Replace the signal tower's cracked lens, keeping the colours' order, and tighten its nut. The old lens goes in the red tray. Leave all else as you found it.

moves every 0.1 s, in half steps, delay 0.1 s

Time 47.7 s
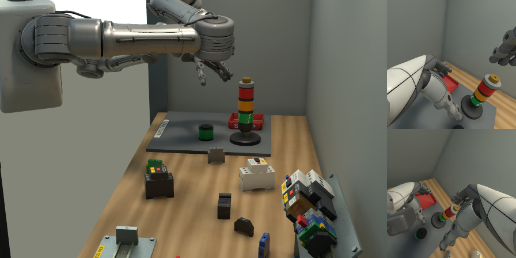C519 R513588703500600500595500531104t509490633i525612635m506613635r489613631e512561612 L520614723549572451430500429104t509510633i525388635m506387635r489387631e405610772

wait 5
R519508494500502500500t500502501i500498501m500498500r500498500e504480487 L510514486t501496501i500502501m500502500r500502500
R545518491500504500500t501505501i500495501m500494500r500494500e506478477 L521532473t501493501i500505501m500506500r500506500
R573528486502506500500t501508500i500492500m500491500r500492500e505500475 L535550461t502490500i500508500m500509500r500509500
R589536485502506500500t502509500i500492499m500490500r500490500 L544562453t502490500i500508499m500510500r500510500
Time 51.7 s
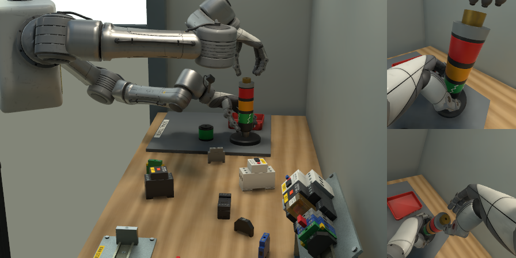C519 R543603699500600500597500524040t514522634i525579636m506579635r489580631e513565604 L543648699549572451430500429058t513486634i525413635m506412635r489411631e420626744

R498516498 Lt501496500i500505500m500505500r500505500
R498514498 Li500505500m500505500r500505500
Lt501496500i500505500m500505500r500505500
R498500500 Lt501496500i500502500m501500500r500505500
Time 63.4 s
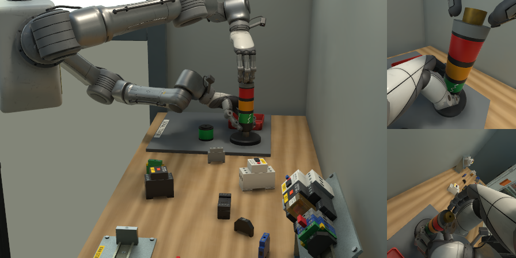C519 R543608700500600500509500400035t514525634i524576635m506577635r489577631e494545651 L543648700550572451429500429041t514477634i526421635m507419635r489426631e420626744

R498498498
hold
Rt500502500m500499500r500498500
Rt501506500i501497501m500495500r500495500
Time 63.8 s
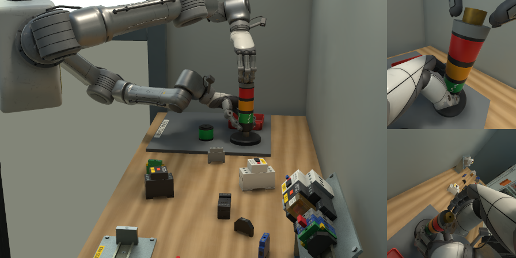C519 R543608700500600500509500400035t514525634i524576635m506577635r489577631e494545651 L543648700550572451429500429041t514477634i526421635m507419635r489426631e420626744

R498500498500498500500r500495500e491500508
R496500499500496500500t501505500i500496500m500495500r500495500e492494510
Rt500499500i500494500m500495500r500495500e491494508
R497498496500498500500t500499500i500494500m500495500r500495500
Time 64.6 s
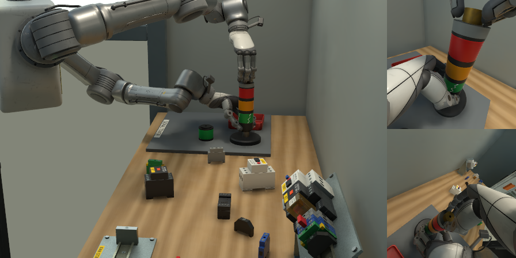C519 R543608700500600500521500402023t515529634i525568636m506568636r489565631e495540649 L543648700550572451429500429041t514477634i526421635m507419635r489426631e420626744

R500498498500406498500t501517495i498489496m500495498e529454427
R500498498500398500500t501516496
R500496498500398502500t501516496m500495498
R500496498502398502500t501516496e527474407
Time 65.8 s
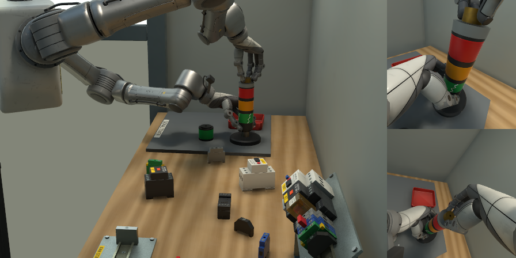C519 R543608699500600499565501576020t516533634i526569636m506569635r489562631e508526598 L543648700550572451430500429041t514477634i526421635m507419635r489426631e420626744

R502498500502434500500t500514496
R500498502500436500500t500514496e517560495
R500498502500434500500t500514495e527604491
R502498498500424500500t500515496e525614514
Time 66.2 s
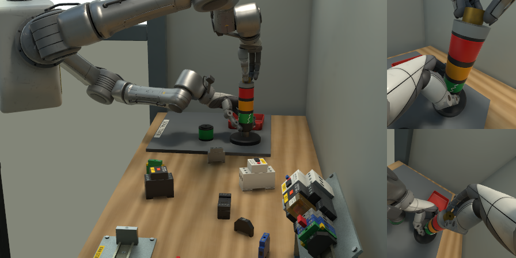C519 R543608700501600499518500598020t515532634i526568636m506568635r489562631e510530596 L543648700550572451430500429041t514477634i526421635m507419635r489426631e420626744

R500498498498410500500t500516495i498490497
R500498500498400502500t500515496
R500498500498398502500t500515496
R498498500500408500500t500515496i498489496
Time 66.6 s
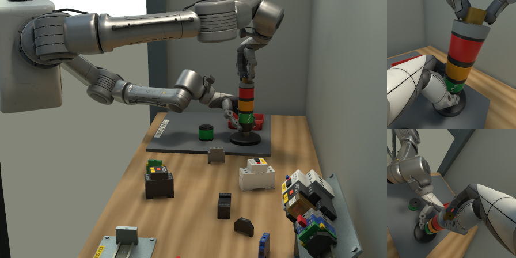C519 R543608700501600500454500589020t515532634i526568636m506568635r489562631e513550604 L543648699550572451430500429041t514477634i526421635m507419635r489426631e420626744

R498498500498426500500t500515496
R496498499496454501500t500515496
Rt500515496
Rt500516496
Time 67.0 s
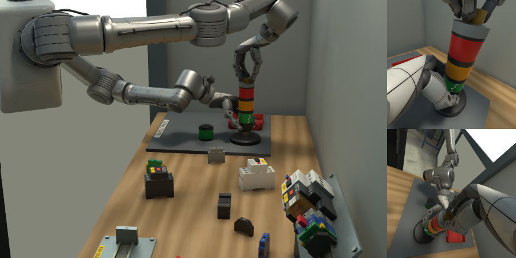C519 R543608700499600501414499552020t515532634i525568636m506567635r489562631e508554626 L543648700550572451429500429041t514477634i526421635m507419635r489426631e420626744

R497498496498500498500t500516495
Rt499511497i499492498m501497499 Lt509461486i496527492m499516495
Rt500505499i500497499m500499499e495496515
R498498498500502500500t500499500i499500500m499500500
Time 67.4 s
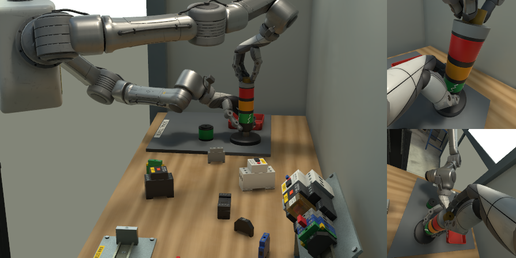C519 R543608700500600500414500550020t515531634i525568636m506567635r489562631e508554627 L543648700550572451430500429041t514477634i526421635m507419635r489426631e420626744

R498498498500504500500i500501500r500501500
R497498496500504500500m500501500r500502500
R498500498500524500500t500499500i500501500r500502500
R498500498500552500500t500498500i500502500m501503500r500503500e522494424
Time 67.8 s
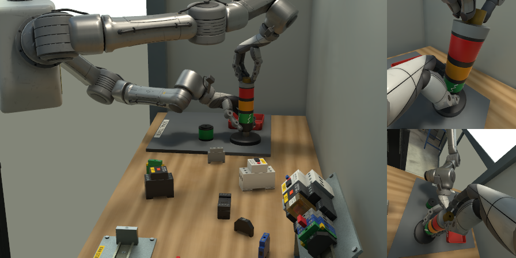C519 R543608700500600500415500552023t515530634i526570636m505569636r489563631e508554627 L543648700550572451429501429041t514477634i525421635m507419635r489426631e420626744

R499498496500576500500t499494500i500507500m500507500r500507500
R499496496502594500500t499495500r500510500
R498498498502598500500t500498500m500504500r500510500e507462401
R496498499502594500500i499501500
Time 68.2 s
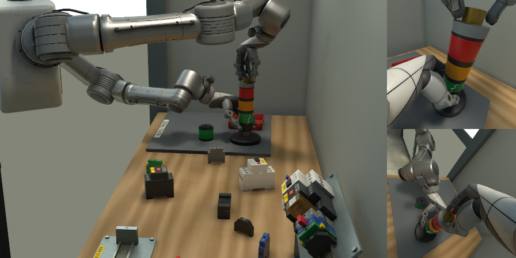C519 R543608700501600499454502589034t514525634i526576636m506575636r489570631e513550605 L543648699550572451429501429041t514477634i525421635m507419635r489426631e420626744

R496498501504588499500e492432457
R496498501504580499500m501500500
R496498501502574500500
R496500501502576500500e498492498
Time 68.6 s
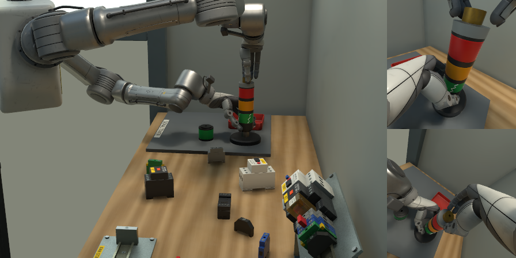C519 R543608699500600499519501598035t514525634i525577636m506576636r489577631e511536594 L543648699550572451429501429041t514477634i525421635m507419635r489426631e420626744

R496500501502582500500
R498500500502588500500
R498500502500596498500
R496500503500602498500
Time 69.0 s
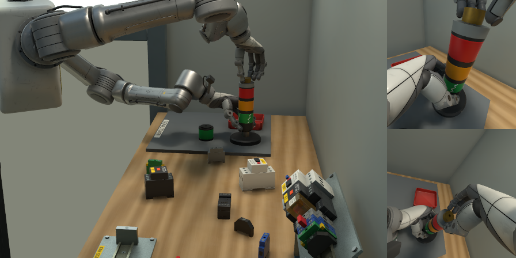C519 R543608699499600500572501569035t514525634i525577636m507576636r489577631e511535595 L543648699550572451429501429041t514477634i525421635m507419635r489426631e420626744

R497498505500602498500
R498498502498604498500e486502598
R498500500498604500500
R498498500498604498500e472500609
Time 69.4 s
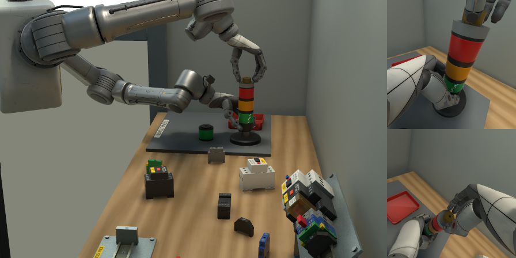C519 R543608699499600501600501498035t514525634i525577636m507576636r489577631e509536612 L543648699550572451429501429041t514477634i525421635m507419635r489426631e420626744

R498498500496604499500e465504613
R496496503498604500500
R496500501498604500500e452516611
R497502496496598501500e438504614
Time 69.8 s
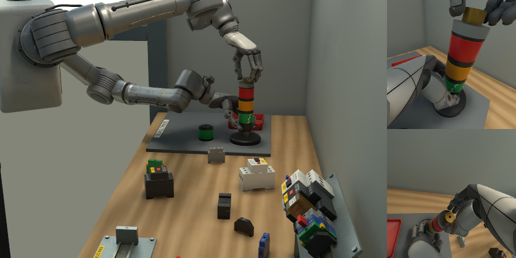C519 R543608700500600501569501428035t514525634i525577636m507576636r489577631e503537633 L543648699550572451429501429041t514477634i525421635m507419635r489426631e420626743

R496496501498582500500e438510602
R496494501500560500500
R498496498500530500500
R497500496498508500500
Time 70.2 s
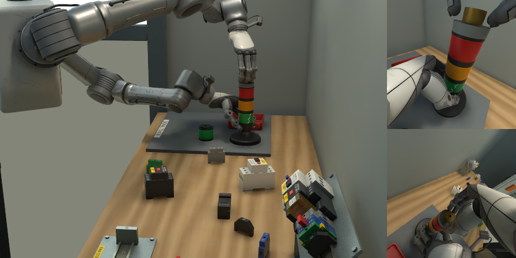C519 R543608700500600501514501401035t514525634i525577636m507576636r489577631e493539651 L543648700550571451429500429041t514477634i525421635m507419635r489426631e420626743

hold
hold
R500500498t501503500i500496500m500497500r500497500
R500500498500498500500t501505500i500493500m500494500r500495500
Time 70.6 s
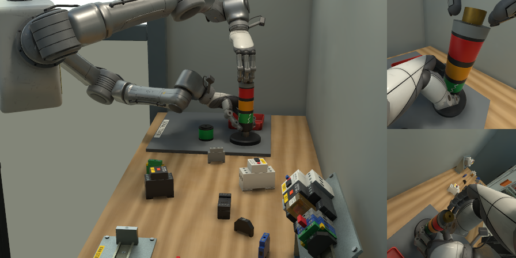C519 R543608700500600500510500401035t514525634i525577636m507576636r489577631e492540653 L543648700550572451429501429041t514477634i525421635m507419635r489426631e420626744

Rt501505500i500493500r500495500
R499498496500498498500t501504500i500493500m500494500r500495500e493498505
R499498496500496500500t501504500m500494500r500495500
R498498498500492500500t500501500i500497499m500499500r500494500
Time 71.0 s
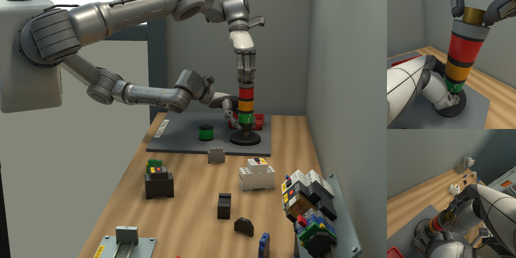C519 R543608700500600500512500401024t515530634i525570636m507570636r489571631e491540653 L543648700550572451429501429041t514477634i525421635m507419635r489426631e420626744

R500498500502470500500t501508498i500494498m500499499r500494500e502470487
R500500498502444500500t501514496i499491497m500497498
R499498496500422500500t501517495i498489496m499494497
R499498496500406500500t501516495
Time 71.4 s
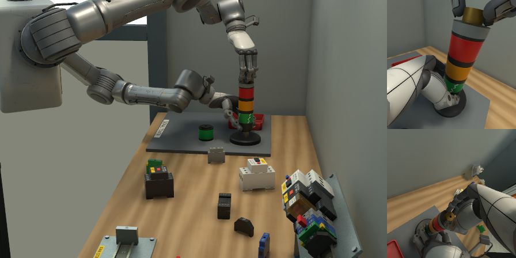C519 R543608700500600500535500406021t515532634i525568636m507569636r489564631e493532649 L543648700550571451429500429041t514477634i525421635m507419635r489426631e420626744

R499498496500398500500t501517495i499489497m500494498r500498500
R499496496500398500500t501517495
R499496496502398500500t501517495
R499498496502398500500t501517495e528484405
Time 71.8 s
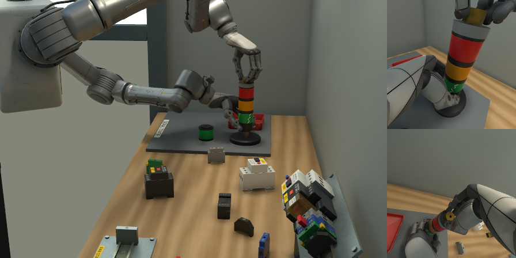C519 R543608700500600499589500455020t515532634i525567636m506568635r489562631e499522632 L543648700550572451429501429041t514477634i525421635m506419635r489426631e420626744

R499498496502398500500t501517495
R501498496502398502500t501517495e525506406
R501498496500398502500t501516495
R501498496502400500500t501516495
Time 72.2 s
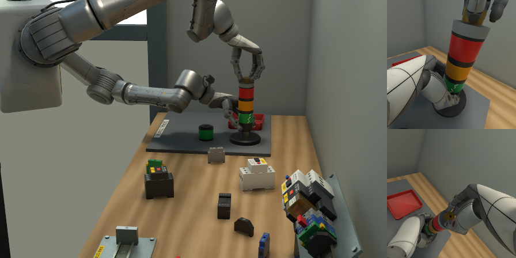C519 R543608700500600499598500521020t516532634i526567636m507569636r489561631e504519611 L543648700550572451429501429041t514477634i524421635m506419635r489426631e420626744

R502498498502414500500t501516495e506504456
R502498498502430502500t501516495m500493497
R502498500500436502500t501516495
R504496499500440500500t501516495e507518497
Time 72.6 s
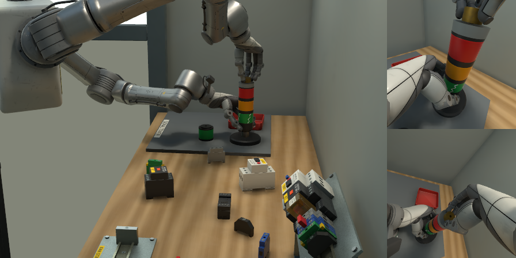C519 R542608700500600499556501583019t516532634i526567636m507569636r489561631e506519601 L543648699550572451430501429041t514477634i524421635m506419635r489426631e420626744

R504496499502442500500t501516495e526566475
R504498499502442500500t501517495e535602469
R502498500500436500500t501517495m500494498e533624483 Lt507461486i498526492
R502496500498422500500t501517495e525630512
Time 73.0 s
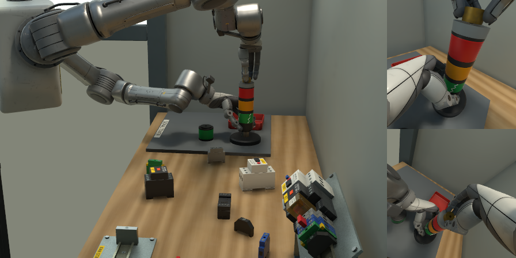C519 R543608700501600500514500599020t515532634i526567636m507568635r489561631e509530597 L543648699550572451430501429041t514477634i524421635m506419635r489426631e420626743

R502498500498408502500t501517495
R502498500500400502500t501517495
R500498500500402502500t501517495 Lt506461486
R500498500498416502500t501517495 Lt506461486
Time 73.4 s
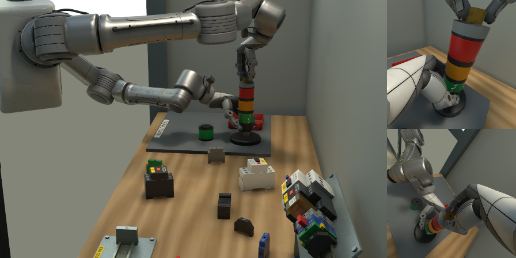C519 R543608700501600500458501591020t516532634i526567636m507569636r489561631e513551605 L543648700550572451430500429041t514477634i525421635m507419635r489426631e420626744

R498498500498436500500t501516495i497489496 Lt506461486
R496498499498466500500t501516495 Lt506461486
Rt501516495i498488496 Lt506461486
Rt501516495 Lt506461486
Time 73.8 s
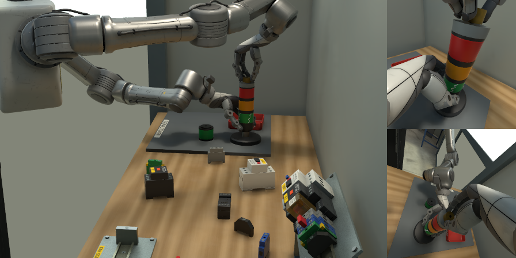C519 R543608700500600501416500554020t516532634i525567636m507569636r489561631e509555624 L543648700550572451430500429041t514477634i525421635m507419635r489426631e420626744

R498498498t501516495 Lt506461486
Rt501511497i498493498m500496498 Lt506461486
Rt500502500i499498500m500499500 Lt506461486
R498498498498502500500t500499500i500501500m500501500 Lt506461486
R498498498498504500500r500501500 Lt506461486
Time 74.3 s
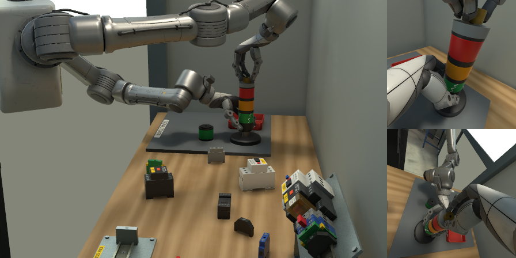C519 R543608700500600501415500553021t515531634i525568636m507569636r489561631e508554625 L543648700550572451430500429041t514477634i525421635m507419635r489426631e420626744

R498498498500512500500t500499500m500501500r500502500e502496491 Lt506461486
R498500498500536500500i500501500r500502500 Lt506461486
R499498496500562500500t500497500i500504500m500504500r500504500 Lt506461486
R499498496500584502500t499493499i499508499m500506499r500509500e519486397 Lt506461486
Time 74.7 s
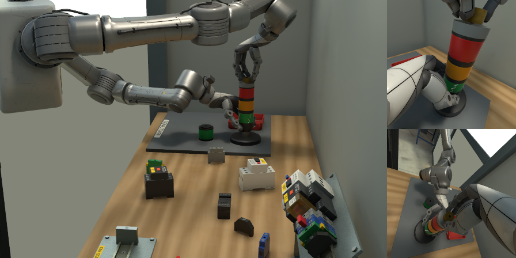C519 R543608700501600500423501564024t515529634i526570636m507570636r489563631e510553619 L543648700550572451429500429041t514477634i525421635m507419635r489426631e420626744

R497498496502596502500t499495499i499506499r500511500 Lt506461486
R498498498502594500500t500498500r500510500e503452418 Lt506461486
R498498498502590500500 Lt506461486
R498498500502584500500i500499500e486422472 Lt506461486
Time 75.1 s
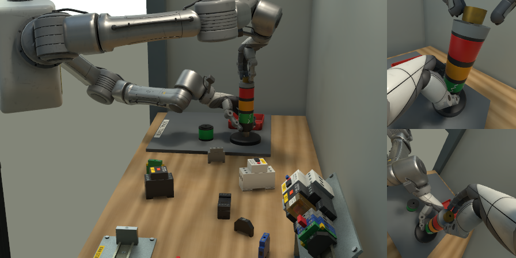C519 R543608700500600498479502598036t514524633i525577635m507576635r489574631e513546598 L543648700550572451430500429041t514477634i525421635m507419635r489426631e420626744

R496500501504578499500 Lt506461486
R496498501502574500500t500501500e487446507 Lt506461486
R496500501502574500500 Lt506461486
R498500500502576500500 Lt506461486
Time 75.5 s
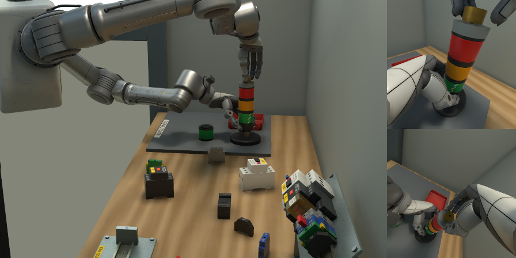C519 R543608699499600499539501592035t514525634i525576635m507576635r489577631e510531595 L543648700550572451430500429041t514477634i525421635m507419635r489426631e420626744

R498500500500584500500e500504533 Lt506461486
R498498502500594498500 Lt506461486
R498498502500600498500e492494575 Lt506461486
R500500502500602500500 Lt506461486
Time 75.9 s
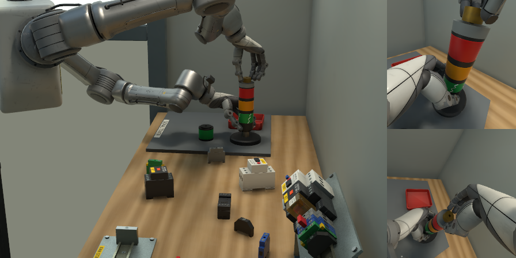C519 R543608699499600500586501550034t514525634i525576635m507576635r489577631e509530601 L543648700550572451430500429041t514477634i525421635m507419635r489426631e420626744

R500498502498602500500 Lt506461486
R498498500498602498500e478506606 Lt506461486
R496500499496602499500 Lt506461486
R498498500496602501500 Lt506461486
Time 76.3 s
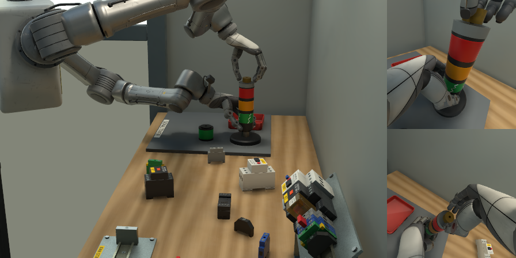C519 R543608700500600502597501476034t514525634i525576635m507576635r489577631e506530620 L543648700550572451430500429041t514477634i525421635m507419635r489426631e420626744

R498500500498602500500e467536602 Lt506461486
R496500499498602500500e459536604 Lt506461486
R494500499498594502500e447524604 Lt506461486
R496500499498580502500e442524599 Lt506461486
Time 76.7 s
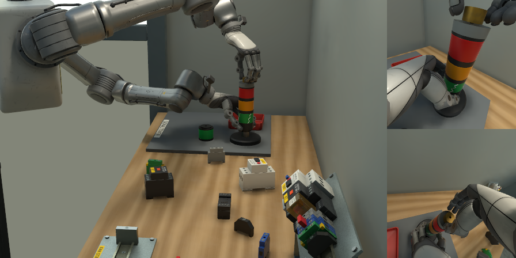C519 R543608700501600501552500415034t514525634i525576635m507576635r489577631e499535640 L543648700550572451430500429041t514477634i525421635m507419635r489426631e420626744

R496496499498554500500e455528574 Lt506461486
R496496499500524500500 Lt506461486
Lt506461486
Lt506461486
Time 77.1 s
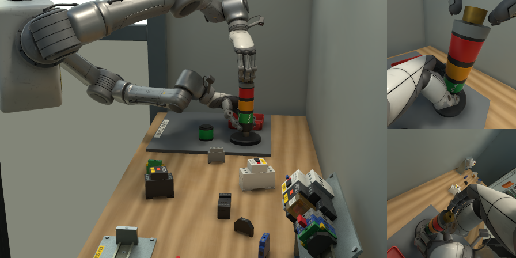C519 R543608700500600500512500401034t514525634i525576635m507576635r489577631e491538653 L543648700550571451429500429041t514477634i525421635m507419635r489426631e420626743

R498500498 Lt506461486
Lt506461486
Lt506461486
Rt500503500i500498500m499497500r500496500 Lt506461486
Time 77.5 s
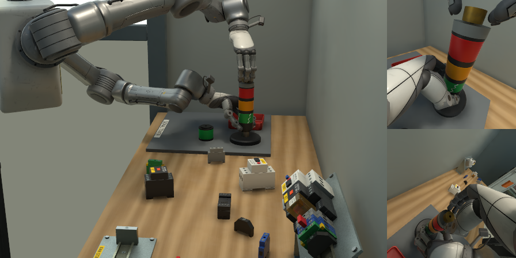C519 R543608700500600500513500401034t514525634i525576635m507576635r489577631e491538654 L543648700550572451429500429041t514477634i525421635m507419635r489426631e420626744

R499498496500498500500t501504500i500496500m499496500r500495500 Lt506461486
Rm500496500r500495500 Lt506461486
R498500498500498500500t500503500i500496500m500496500r500495500 Lt506461486m500516496
R498500498500496500500t500503500i500496500m500496500r500495500 Lt506461486
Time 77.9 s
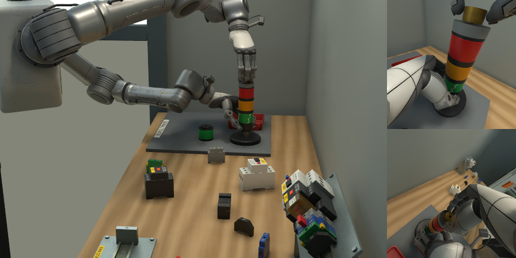C519 R543608700500600500513500401027t515529634i525572635m506573635r489572631e491538653 L543648700550572451429500429041t514477634i525421635m507419635r489426631e420626744

Rt500503500i500496500m500496500r500495500 Lt506461486
R500498498500484500500t500501500i500498500m500499500r500495500 Lt506461486
R500500498500458500500t500505499i500498499r500498500 Lt506461486
R499500496500432500500t501511497i499494498m500497499e519450451 Lt506461486
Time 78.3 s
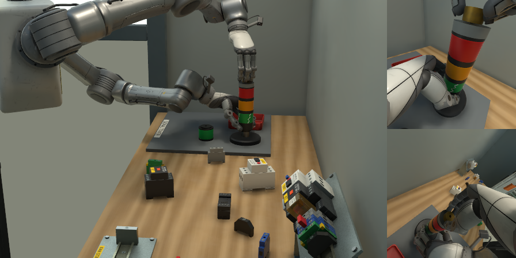C519 R543608700500600500520500402023t515530634i525570636m506570635r489566631e491536652 L543648700550572451430500429041t514477634i525421635m507419635r489426631e420626744

R499498496500412500500t501514496i499493498m500496498 Lt506461486
R499498496500402500500t501515496i499492498m500496498 Lt506461486
R499498496502398500500t501515496m500496498e526454415 Lt506461486
R499498496502398502500t501516496i499492498m500495499r500499500 Lt506461486m499516496
